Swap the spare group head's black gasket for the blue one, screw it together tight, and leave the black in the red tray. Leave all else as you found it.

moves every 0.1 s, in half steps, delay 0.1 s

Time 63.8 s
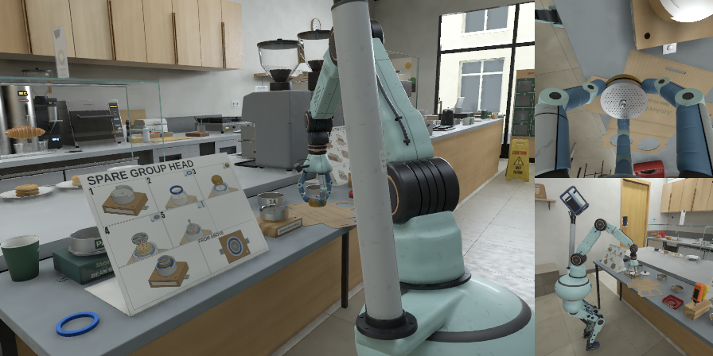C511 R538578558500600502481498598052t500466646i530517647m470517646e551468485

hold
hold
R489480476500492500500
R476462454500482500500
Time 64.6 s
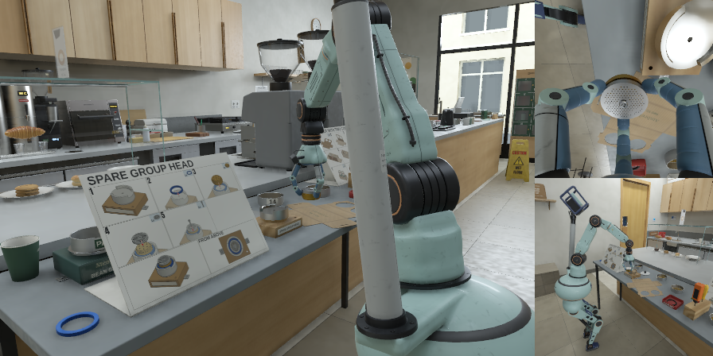C511 R531568544500600502463498593052t500466646i530517647m470517646e551461473

R457452426498470500500
R454460423498472500500
R450466421498478500500
R448472420498484500500
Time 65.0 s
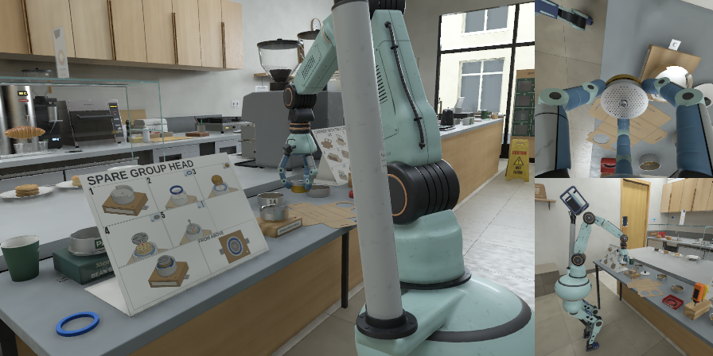C511 R521558527500600502444498583052t500466646i530517647m470517646e553455459

R446480420498488500500
R444486422498488502500
R442492422498488502500
R442494422498490500500
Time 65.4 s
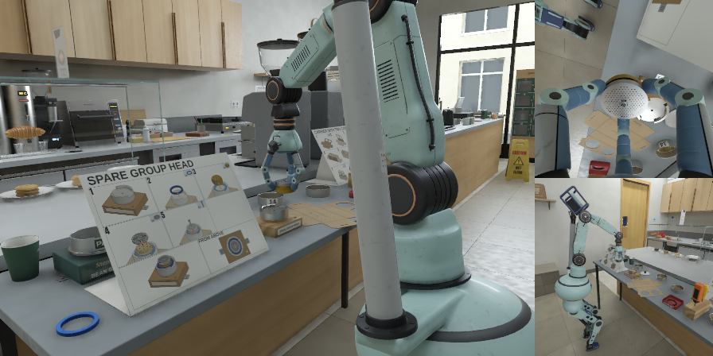C511 R509555510500600502436499577052t500466646i530517647m470517646e556453449

R442496420498490500500
R440496421498488502500
R440496421498490502500
R442498422498490500500
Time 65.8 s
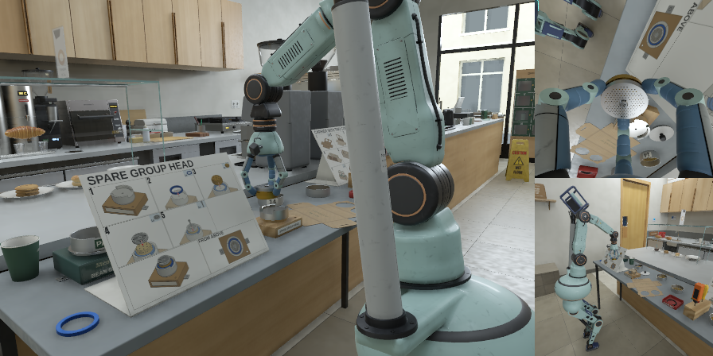C511 R498555495500600501431499572052t500466646i530517647m470517646e557452446

R442498422498488500500
R440496419498488502500
R440496421498490502500
R440496421498490502500
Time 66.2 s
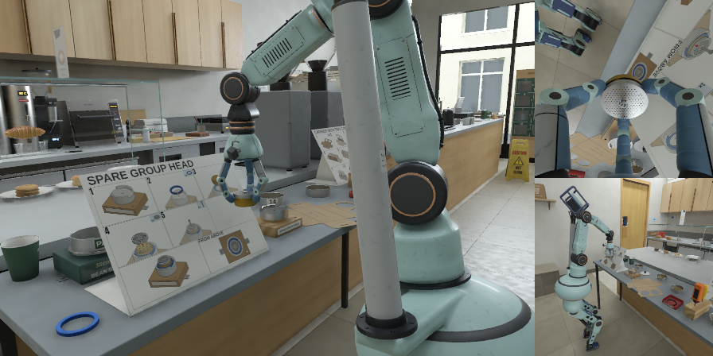C511 R483555476500600501424499565052t500466646i530517647m470517646e555452446

R440498421500490502500
R440498421500490500500
R442496422498488500500
R440496421498488502500
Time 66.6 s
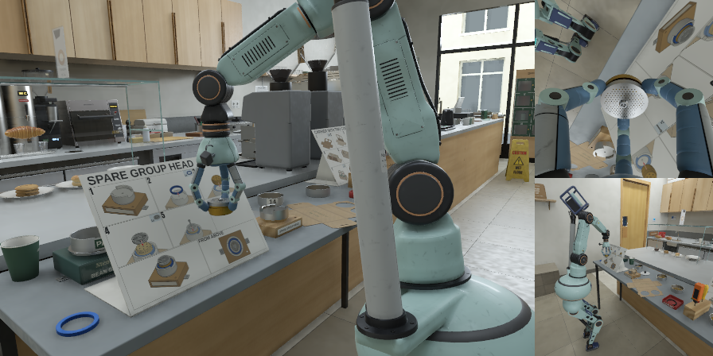C511 R470555459500600502419499559052t500466646i530517647m470517646e548454447

R440496421498490502500
R440498421498490502500
R440498421498488500500
R442496422498488500500
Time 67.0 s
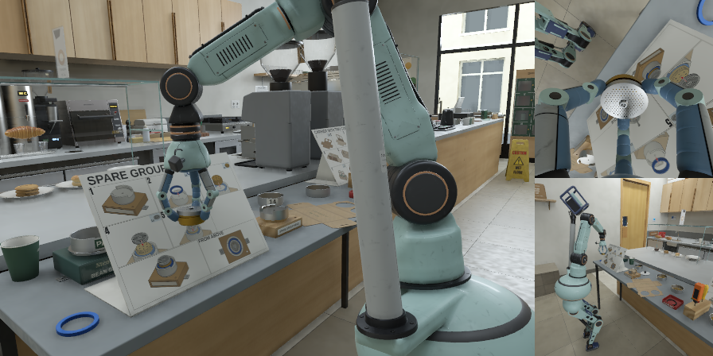C511 R457554442500600501415500552052t500466646i530517647m470517646e538456444

R442496422500490502500
R442498422500490502500
R442498422498488502500
R440498421498488502500
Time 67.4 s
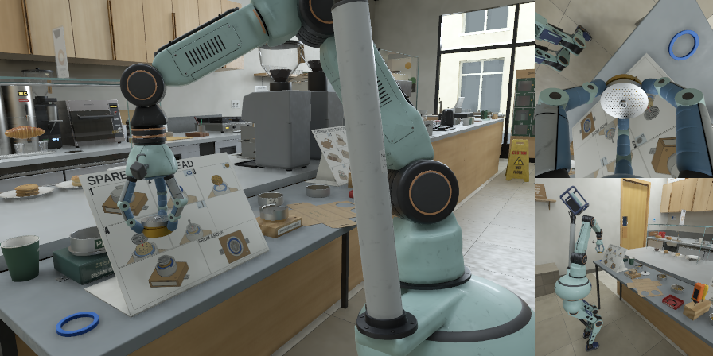C511 R446554427500600501411500546052t500466646i530517647m470517646e526461439

R440500423498488500500
R439504427498488500500
R437514441500490502500
R439526460500492502500
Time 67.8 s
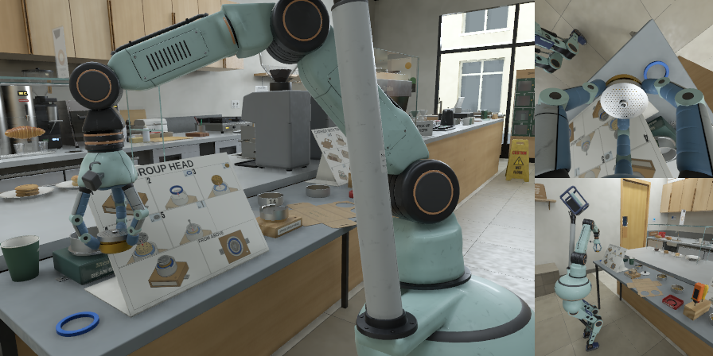C511 R431555408501600500407501536052t500466646i530517647m470517646e513469431

R448538483
R455544504
R461548521
R466548528500498502500
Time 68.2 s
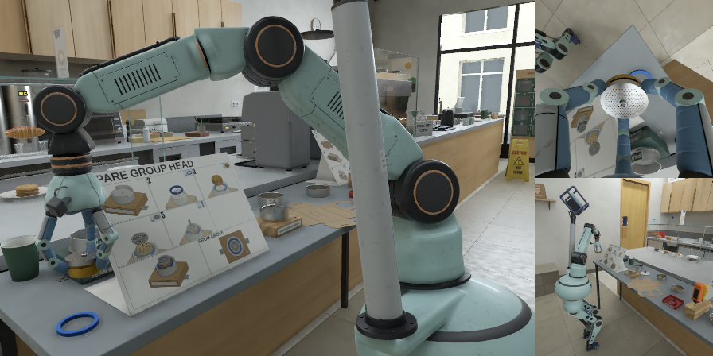C511 R419564406501600500406500534052t500466646i530517647m470517646e501480426

R469550532
R472548531
R474544529
R474540525
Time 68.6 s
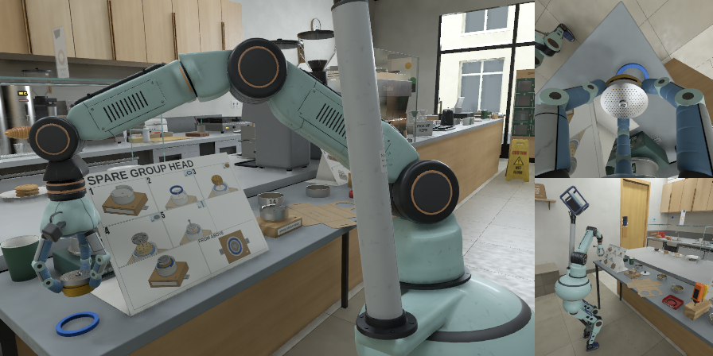C511 R413575412500600500406500533052t500466646i530517647m470517646e495488428

R477538523
R479532519
R488518513
hold
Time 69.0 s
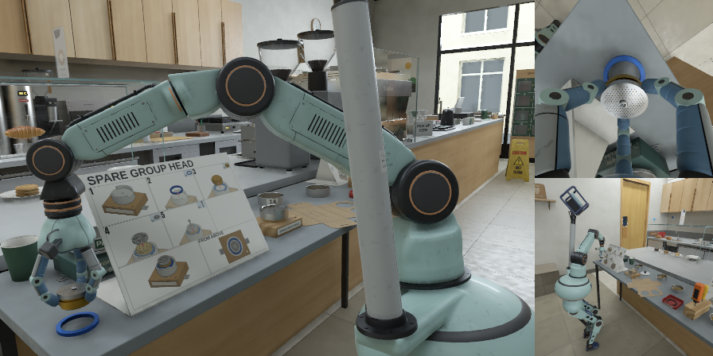C511 R408584417500600500406500533052t500466646i530517647m470517646e490495429

hold
hold
hold
hold
R503512494512500502500
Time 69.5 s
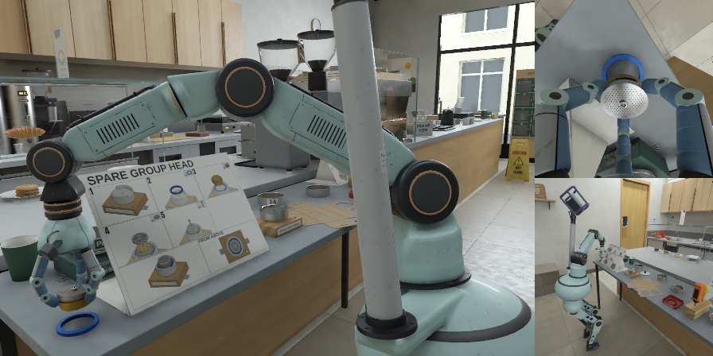C511 R407584417500600500406500533052t500466646i530517647m470517646e489496430

R504528488524500505500
R504532484524500505500
R504522486518500504500
R504512488510500501500
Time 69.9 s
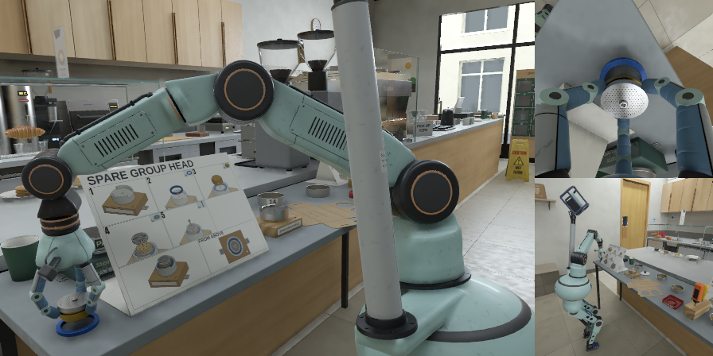C511 R408590415498599513406493533052t500466646i530517647m470517646e489497425

R503506490504500501500
R503502490
R503500492498500500500
R500502498490500499500
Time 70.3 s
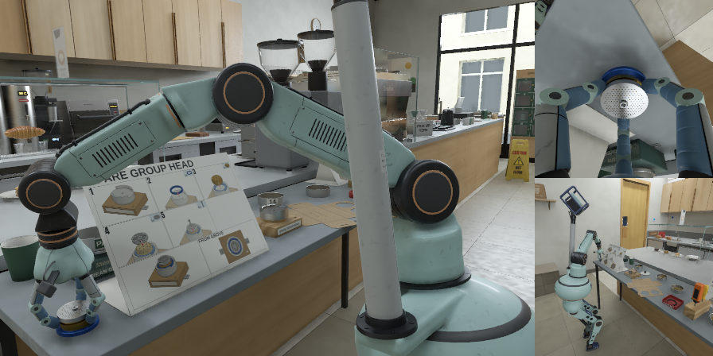C511 R408592413497598517406491532052t500466646i530517647m470517646e488498423

R497504504480500497500
R499502508476500497500
R499502508478500495500
R499504504488500496500
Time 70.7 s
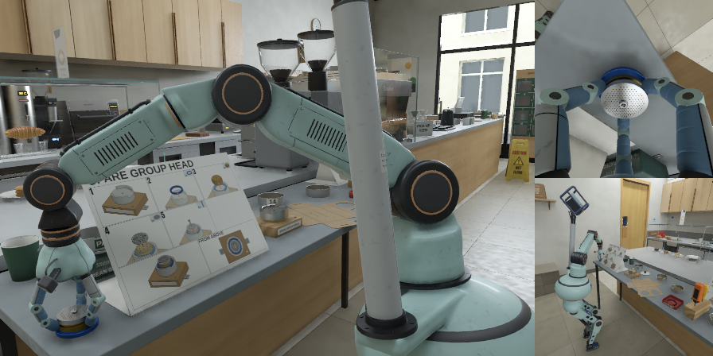C511 R408594413499600505406497533052t500466646i530517647m470517646e488498426

R500506500
hold
hold
hold
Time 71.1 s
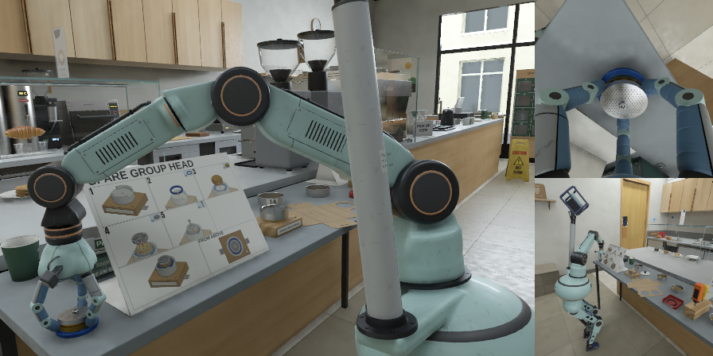C511 R408594414500600500406500533052t500466646i529517646m470516646e487499428

R500498500500500500500
hold
hold
hold
R500496500
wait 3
